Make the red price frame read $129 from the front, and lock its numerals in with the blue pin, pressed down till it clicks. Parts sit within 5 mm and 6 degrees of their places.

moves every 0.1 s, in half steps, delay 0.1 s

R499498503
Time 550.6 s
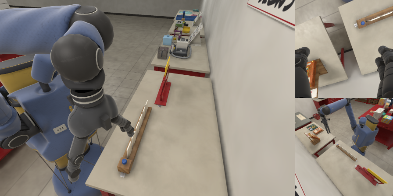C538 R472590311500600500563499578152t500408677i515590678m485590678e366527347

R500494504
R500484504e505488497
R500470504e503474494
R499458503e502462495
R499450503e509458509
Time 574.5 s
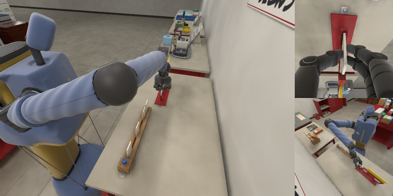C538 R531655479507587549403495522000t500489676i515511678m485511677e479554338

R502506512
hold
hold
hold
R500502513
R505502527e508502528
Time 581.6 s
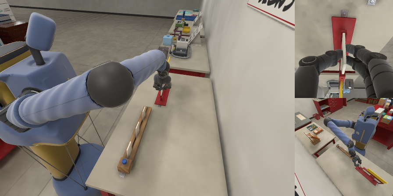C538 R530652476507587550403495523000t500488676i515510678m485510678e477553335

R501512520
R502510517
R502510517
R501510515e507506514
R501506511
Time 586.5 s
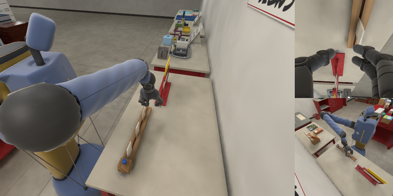C538 R508651426510591540403500526040t500468677i515530678m485530678e449546294

R455498404488500504500e440498441
R456500406489500506500e438502442
R457500405489500506500e437504443
R457500405488498504500e435506444
R456498406488498504500e433508445
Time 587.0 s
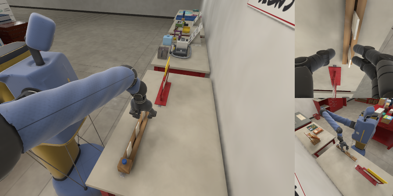C538 R496652400508594533403500526040t500468677i515530678m485530678e431547278

R456498406488500504500e432510447
R457498405488500504500e432512447
R457498405488500504500e431514450
R457500405488500504500e429518449
R459504404488500504500e433524454
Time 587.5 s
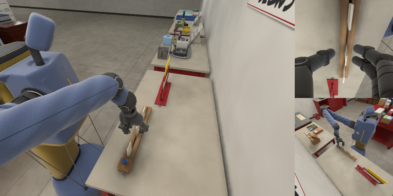C538 R485652373507596525403500526040t500468677i515530678m485530678e412551263

R463510407488500504500e437526456
R469518415490500503500e448528464
R476526427490500503500e462530470
R486524447e476524481
R492518463495500503500
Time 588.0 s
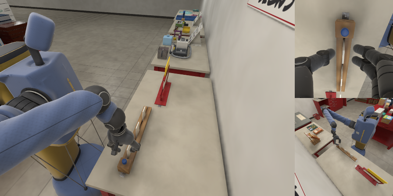C538 R477657350505598519403500526040t500468677i515530678m485530678e399559254

R498506483
R497500495496500500500
hold
hold
R499498503
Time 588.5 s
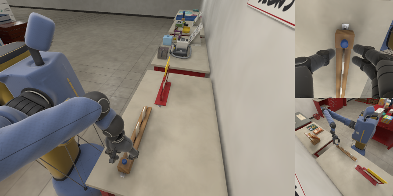C538 R476659347504598517403500526040t500468677i515530678m485530678e398559253

hold
hold
R500496504
hold
R499498503
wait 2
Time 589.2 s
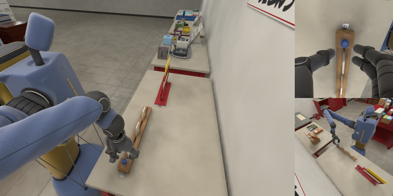C538 R476659347504599517403500526040t500468677i515530678m485530678e399559253

R500514500
R501532497t500505500i500495500m500496500
R499542498t500506500i500494500m500495500e511542483
R499540498t500506500i500494500e512552480
R498534501t500506500i500494500m500495500e510544484
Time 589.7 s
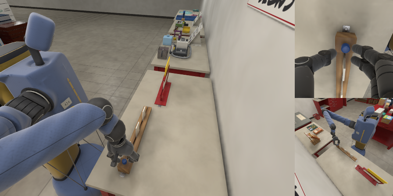C538 R477668346504599517403500526030t500474677i515525678m485526678e402565251

R499524503t500506500i500494500m500495500e506526490
R497512504t500506500i500494500m500495500e501514493
Rt500506500i500494500m500495500e495508494
Rt500506500i500494500m500495500
Rt500503499i500498499m500495500
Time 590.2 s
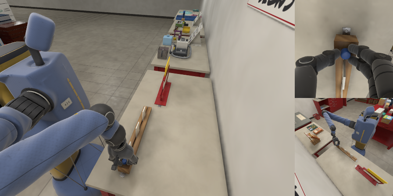C538 R477671346504599517403500526015t500482677i515518679m485520678e403568251

R499494503t500502499i500498499m500499500
R499474503t500511495i500491496m500493497
R499446503t500521490i500483493m500486494
R502416504t500528486i500478491m500480492e478472505
R507402510t500526487m500481492e481458512
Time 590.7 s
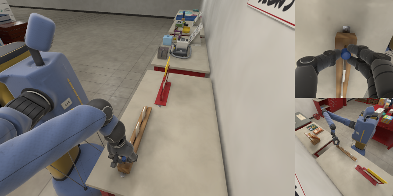C538 R477661346505598517403500526010t500485676i515517678m485518677e400564251

R526406525e507450526
R546420541e535446541
R559436562e554444551
R557446576e562446558
R549460590e566454558
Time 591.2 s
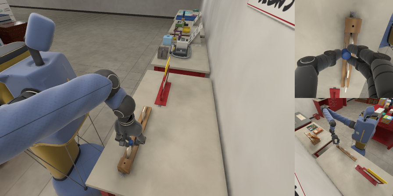C538 R489642358504599516403500526010t500485676i515516678m485518677e410548264

R540472599e567462560
R535478603e568468562
R535480603e567472564
R535482603e565474565
R536480605e563478569
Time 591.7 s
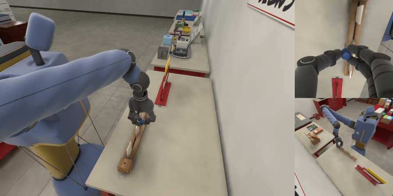C538 R499636385504599516403500525010t500485676i515516678m485518677e429537284

R536480605e561480570
R536480605e558482573
R535480603e557484574
R534480604e554488578
R535480603e550488580
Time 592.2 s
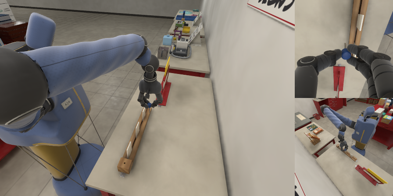C538 R509631413504599516403499526010t500485676i515516678m485518677e445531307

R535480603e549490582
R535480603e546492584
R536480605e543494588
R536480605e540496590
R535480603e538496591
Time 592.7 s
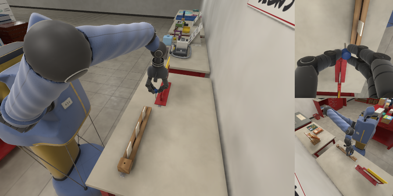C538 R519626441503599516403499525010t500485676i515516678m485518677e457527332

R535482603e534498593
R534482604e529500595
R534482604e526504599
R534484604t500524488m500480491e525506600
R533488607e522510603
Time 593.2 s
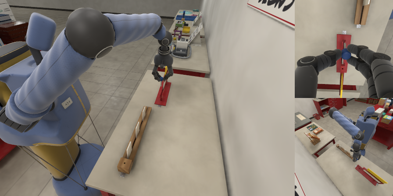C538 R529622468503599516403499525010t500485676i515516678m485518677e464527360

R530494606e520514604
R526498599e517516597
R523500587e514518587
R516500566e510516567
R510500545e507514544
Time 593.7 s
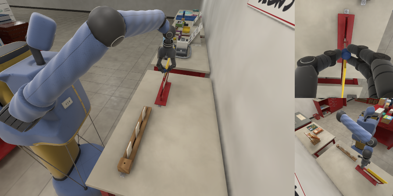C538 R536622492503599516403499525010t500485676i515516678m485517677e467530385

R505498522e506508520
Re505506504
hold
hold
hold
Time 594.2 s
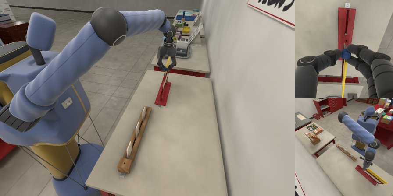C538 R536622495504598517403500525010t500485676i515516678m485517677e467530388

hold
R496498500
R494498501
hold
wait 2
R498508501497502504500
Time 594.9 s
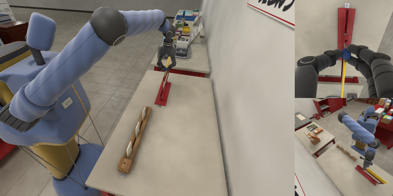C538 R536622495504598517403500525010t500485676i515516678m485517677e467530387

R496516502497502506500
R496518505498500505500
R497514504
R498512501
R498510501
